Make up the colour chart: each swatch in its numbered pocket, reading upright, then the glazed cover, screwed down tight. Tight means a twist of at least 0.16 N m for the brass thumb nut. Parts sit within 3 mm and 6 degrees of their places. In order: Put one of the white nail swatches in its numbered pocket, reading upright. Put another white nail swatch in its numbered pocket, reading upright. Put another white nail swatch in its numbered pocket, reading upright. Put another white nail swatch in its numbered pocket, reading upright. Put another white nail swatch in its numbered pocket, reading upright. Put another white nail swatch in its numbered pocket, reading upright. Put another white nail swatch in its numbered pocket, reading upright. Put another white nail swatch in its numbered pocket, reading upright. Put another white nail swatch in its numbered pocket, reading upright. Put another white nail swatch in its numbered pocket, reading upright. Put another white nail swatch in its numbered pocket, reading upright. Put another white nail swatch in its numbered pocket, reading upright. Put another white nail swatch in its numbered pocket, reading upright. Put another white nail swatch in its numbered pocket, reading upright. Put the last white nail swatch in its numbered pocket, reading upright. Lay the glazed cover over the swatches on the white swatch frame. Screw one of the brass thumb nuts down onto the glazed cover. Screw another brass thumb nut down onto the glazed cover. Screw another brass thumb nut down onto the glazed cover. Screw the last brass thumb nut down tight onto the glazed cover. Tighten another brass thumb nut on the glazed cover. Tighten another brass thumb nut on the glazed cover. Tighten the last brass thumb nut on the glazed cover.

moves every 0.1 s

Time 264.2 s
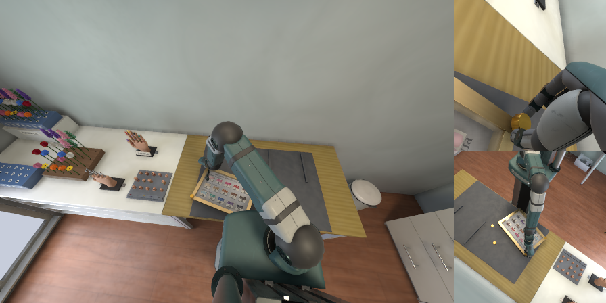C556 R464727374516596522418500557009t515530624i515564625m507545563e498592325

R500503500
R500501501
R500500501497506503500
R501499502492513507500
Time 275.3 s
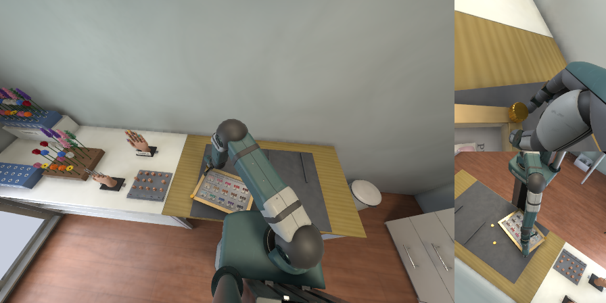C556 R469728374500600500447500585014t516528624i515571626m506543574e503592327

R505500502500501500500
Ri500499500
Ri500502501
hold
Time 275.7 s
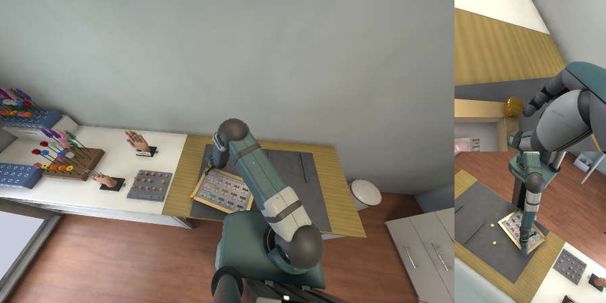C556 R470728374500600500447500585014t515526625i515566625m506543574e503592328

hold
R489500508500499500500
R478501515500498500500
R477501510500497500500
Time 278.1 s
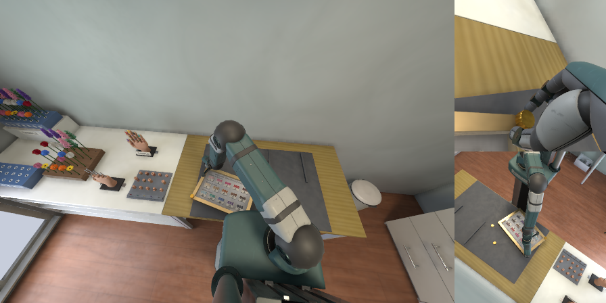C556 R465728372500600500445500583013t518531623i515574626m506543574e501592327

R516501505500503500500t498495501i500492499
R501501511i500490499
R484500518499499500500i500491499
R477500513500497500500i500497500
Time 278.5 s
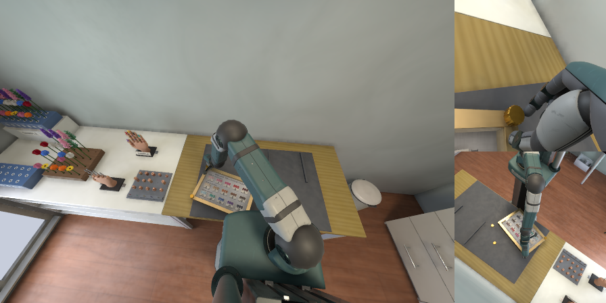C556 R465728377500600500446500584013t516527624i515566625m506543574e501593328

R481500503500497500500i500501500
R483499497500497500500
R485500495500497500500t506510499i500502500
R499500489501499501500t506513499
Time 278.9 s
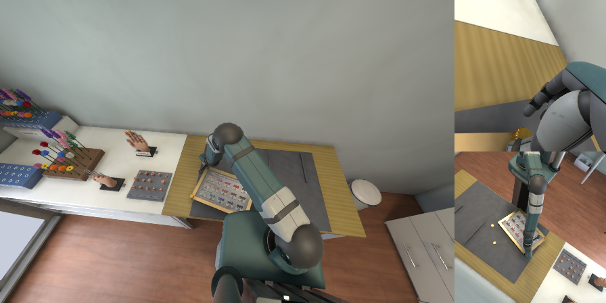C556 R459728376501600500442501582022t514518625i516566625m506543574e498595326

R517500483501501501500t503514498
R524499487500503500500t501508499
R519499497500503500500t499500500
R517501503499503500500t498496501
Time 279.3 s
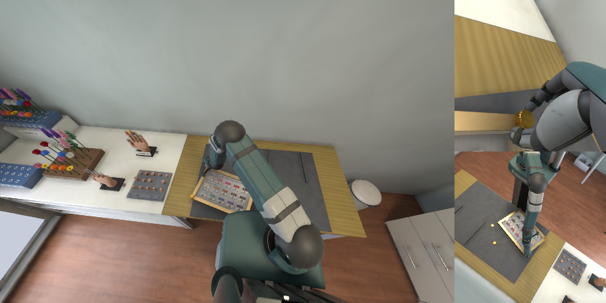C556 R465728372500600501445499583013t517531624i515574626m506543574e501592327

R516501505499503500500i499492499
R502500512i500490499
R484500518500499500500i500491499
R477501513500497500500i500497500
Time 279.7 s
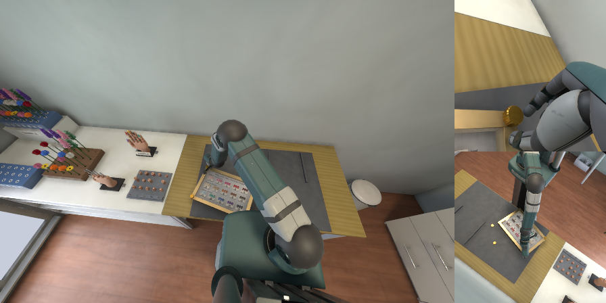C556 R465728377500600500446500584013t515527625i515566625m506543574e501593328

R481500502500497500500i500501500
R483499497500497500500
R485500495500497500500t507509499i500502500
R499500489t508512499
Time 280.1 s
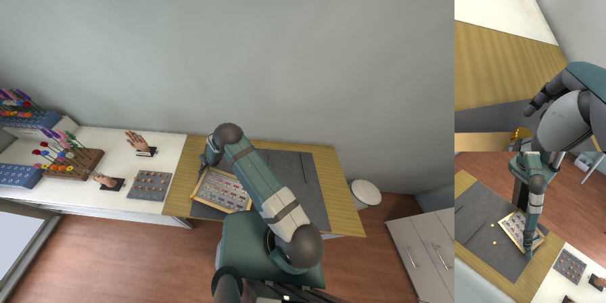C556 R459728376501600499443501582022t513518625i515566625m506543574e498595326

R516499483501501501500t505514498
R523499487500503501500
R519499498500503500500t499500500
R517502505500503499500t498497500
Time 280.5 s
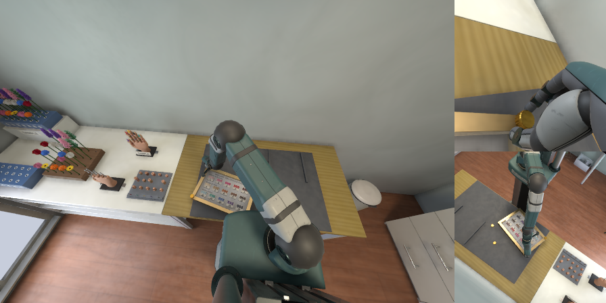C556 R465728373500600500445500583013t517530624i515574626m506543574e501592327

R517501507500503500500t498496501i500492499
R513500505500503500500i500491498
Ri500493498
Ri500499500
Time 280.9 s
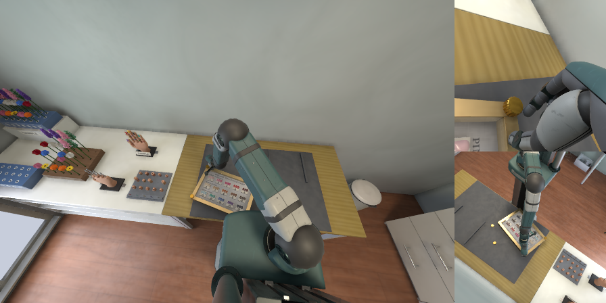C556 R470728374500600500448500585013t516526625i515566625m506543574e503592328

Ri500501501
Ri500502501
hold
R494500504500499500500
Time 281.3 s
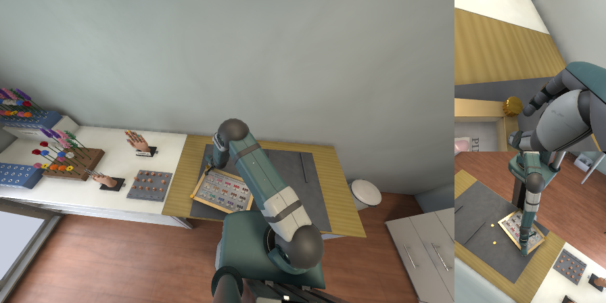C556 R470728375500600500448500585014t516526625i515567626m506543574e503592328

R483501512500498500500
R477501512499497500500
R479500504499497500500
R482499497500497500500
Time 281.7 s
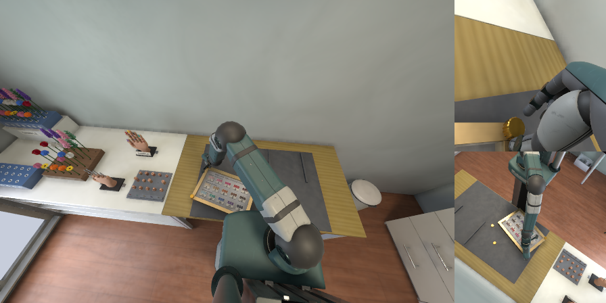C556 R464728378501600499445501584018t512522625i515567626m506543574e500594327

R482500496501497501500t505507499
R491500493t506511499
R509499485t505513498
R522499484500502500500t503511498
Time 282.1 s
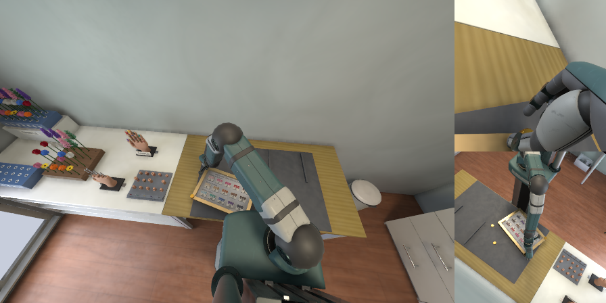C556 R461728374500600500443500582014t516526625i515567626m506543574e499593326

R522499492500503500500t500503499
R517500501500503500500t499498501
R518502503499503499500t498496501i500493499
R510501508i500491498
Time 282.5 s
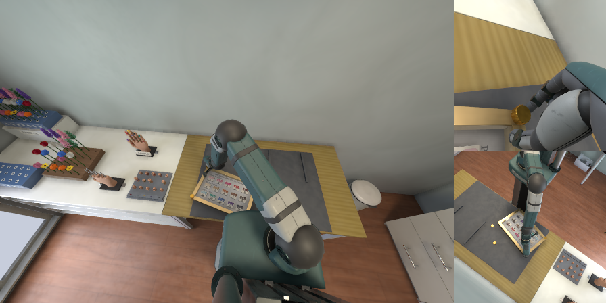C556 R468728373500600500446500584016t516528624i515574626m506543574e502592327

R492500516i501489498
R479500516500499500500
R479500507500497500500i500499500
R483499499501497500500i500502501
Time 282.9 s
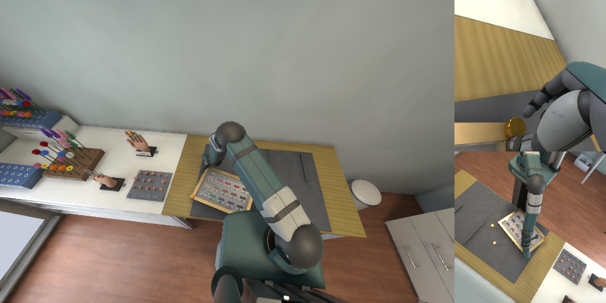C556 R463728377501600499445501583018t511520625i516564625m506543574e501594327

R483499497501497501500t505507500i499503501
R491500492t506510499
R508500485500500500500t506514498
R521500484500502500500t503512498
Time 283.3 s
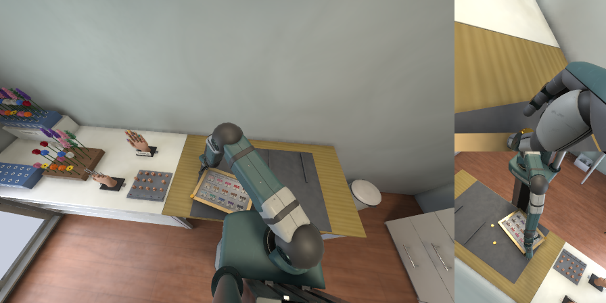C556 R461728374500600500443500582014t516526624i515567626m506543574e499593326

R522499493500503500500t501503500
R517500501500503500500t499498500
R518501503499503499500t498496501i500493499
R510501507i500491498
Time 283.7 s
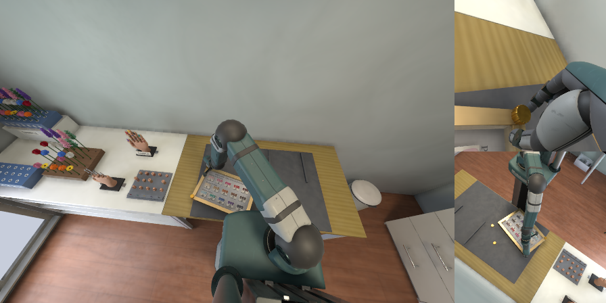C556 R467728373500600500445500584015t517529624i515575627m506543574e502592327

R492500516500500500500i501490498
R479500517i501493498
R479500508500497500500i500499500
R483499499500497500500i500502501
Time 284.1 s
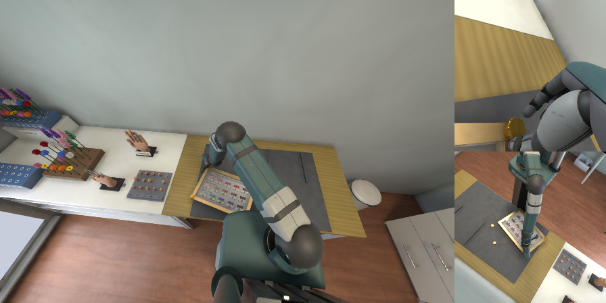C556 R463728377501600499445501583019t511520625i515565624m506543574e501594327

R483500496501497501500t505507499
R490500492501498501500t508511498
R508499485500500500500t507514498
R521499484500502500500t504511498
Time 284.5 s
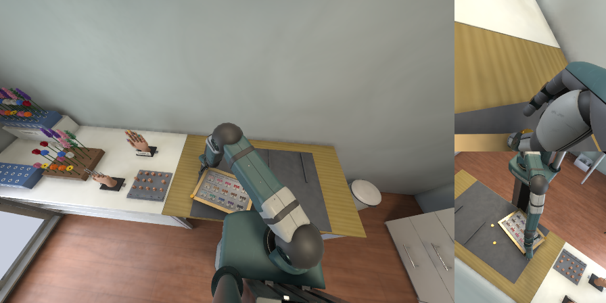C556 R461728374500600500443500582014t517527624i515567626m506543574e499593326

R522499492500503500500t500503500
R518501501500503500500t498498501
R518502503499503500500t497496501
R510501508i500490498
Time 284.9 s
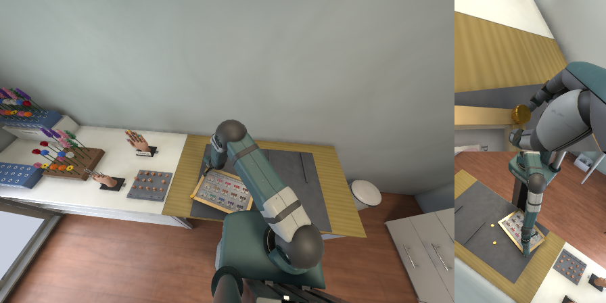C556 R468728373500600500446500584016t516528624i515574627m506543574e502592327

R492500516500500500500i500489498
R479500516500498500500i500492498
R479500507500497500500i500499500
R483499499500497500500i500502501
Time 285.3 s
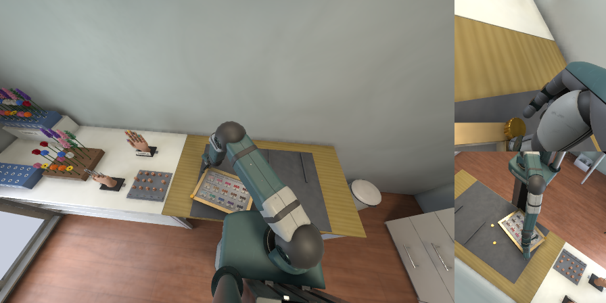C556 R463728377500600500445501583018t510520625i515564624m506543574e501594327

R483499497500497500500t505507499i500503501
R491500493t507510499
R508500485501500501500t506513498
R521499484501502501500t503511498
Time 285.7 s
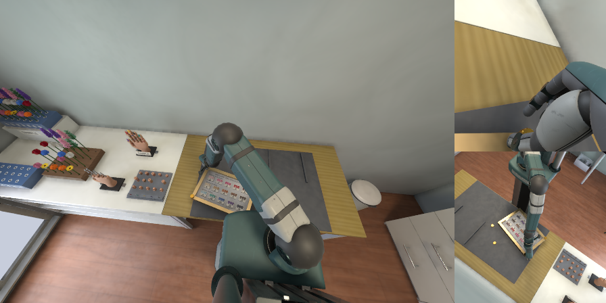C556 R460728375501600500442501582017t516524625i515567626m506543574e499593326

R522499492500503500500t500503500
R517500502499503500500t498498501
R517502507499504499500i500493499
R515501506t498497500i500491498
